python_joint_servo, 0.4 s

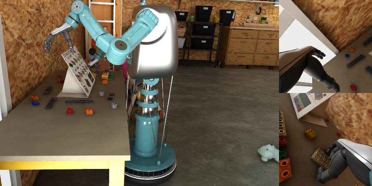R joints 15 61 -26 68 104 -42 -64, 432 -493 725, 0 0 -100, 84 54 0, 36, tips 15 12 112, 15 82 113, 6 43 74. L joints 48 50 -17 119 47 -101 36, 501 328 1041, 0 0 -100, -100 -8 0, 96, tips 15 12 123, 21 -106 124, 4 -106 125. Torso joints 301. Base. Camera 222 1543 1223, -10 -95 -31, -100 9 5
right.servo_j([0.258, 1.069, -0.451, 1.186, 1.823, -0.726, -1.116])
right.gripper.move(0.036)
right.move_thumb(0.015, 0.012, 0.112)
right.move_index(0.015, 0.082, 0.113)
right.move_middle(0.006, 0.043, 0.074)
left.servo_j([0.833, 0.874, -0.289, 2.082, 0.821, -1.769, 0.628])
left.gripper.move(0.096)
left.move_thumb(0.015, 0.012, 0.123)
left.move_index(0.021, -0.106, 0.124)
left.move_middle(0.004, -0.106, 0.125)
torso.move(0.301)
base.move(0.000, 0.000, 0.000)

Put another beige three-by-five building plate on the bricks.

right.servo_j([0.264, 1.054, -0.452, 1.166, 1.820, -0.726, -1.131])
right.gripper.move(0.032)
right.move_thumb(0.016, 0.016, 0.108)
right.move_index(0.016, 0.078, 0.108)
right.move_middle(0.006, 0.044, 0.075)
left.servo_j([0.834, 0.873, -0.290, 2.082, 0.820, -1.770, 0.628])
